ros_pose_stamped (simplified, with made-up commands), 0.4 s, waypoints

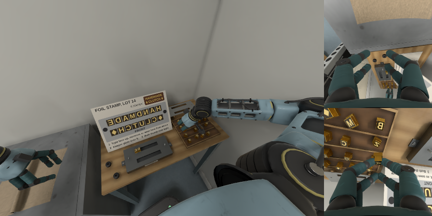R 393 -329 936, 33 5 -94, -10 99 2, 8, tips 19 -12 130, 19 13 130, -19 5 128, -19 -5 128. L 420 263 1019, -8 -28 -96, 96 -27 0, 33, tips 19 25 131, 19 -24 131, -19 -24 131, -19 24 131. Base. Head -28 45. Camera 123 -39 1457, 62 -34 -71, -48 -88 0
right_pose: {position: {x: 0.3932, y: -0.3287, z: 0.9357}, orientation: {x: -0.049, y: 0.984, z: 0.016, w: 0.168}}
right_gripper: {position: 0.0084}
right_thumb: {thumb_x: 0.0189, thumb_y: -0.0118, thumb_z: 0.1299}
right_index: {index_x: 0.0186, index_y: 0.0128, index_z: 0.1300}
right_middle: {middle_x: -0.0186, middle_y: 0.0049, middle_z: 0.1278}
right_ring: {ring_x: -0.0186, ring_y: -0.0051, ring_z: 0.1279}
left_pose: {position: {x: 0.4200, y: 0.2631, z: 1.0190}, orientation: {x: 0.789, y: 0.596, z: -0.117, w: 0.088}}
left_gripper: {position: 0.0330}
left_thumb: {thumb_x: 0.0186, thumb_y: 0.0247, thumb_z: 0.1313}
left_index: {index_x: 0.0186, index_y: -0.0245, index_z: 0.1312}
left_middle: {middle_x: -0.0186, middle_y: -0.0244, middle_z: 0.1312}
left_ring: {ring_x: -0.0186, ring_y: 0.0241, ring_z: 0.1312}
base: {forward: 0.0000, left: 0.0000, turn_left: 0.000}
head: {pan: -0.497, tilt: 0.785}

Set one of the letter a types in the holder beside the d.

right_pose: {position: {x: 0.4031, y: -0.2333, z: 0.9363}, orientation: {x: 0.311, y: 0.946, z: -0.030, w: 0.082}}
right_gripper: {position: 0.0000}
right_thumb: {thumb_x: 0.0188, thumb_y: 0.0078, thumb_z: 0.1201}
right_index: {index_x: 0.0186, index_y: -0.0180, index_z: 0.1120}
right_middle: {middle_x: -0.0186, middle_y: -0.0185, middle_z: 0.1128}
right_ring: {ring_x: -0.0186, ring_y: 0.0178, ring_z: 0.1135}
left_pose: {position: {x: 0.4207, y: 0.2633, z: 1.0186}, orientation: {x: 0.789, y: 0.596, z: -0.118, w: 0.089}}
left_gripper: {position: 0.0329}
left_thumb: {thumb_x: 0.0186, thumb_y: 0.0241, thumb_z: 0.1309}
left_index: {index_x: 0.0186, index_y: -0.0240, index_z: 0.1315}
left_middle: {middle_x: -0.0186, middle_y: -0.0240, middle_z: 0.1315}
left_ring: {ring_x: -0.0186, ring_y: 0.0241, ring_z: 0.1314}
